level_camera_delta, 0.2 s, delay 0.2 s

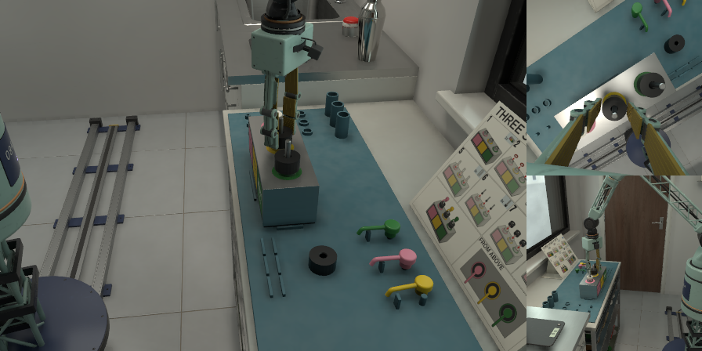R 41 553 952, 0 100 0, -55 0 -84, 65. Base. Camera 716, 0 58 81, 100 0 0

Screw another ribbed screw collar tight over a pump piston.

R500500500500426500500 B500500500
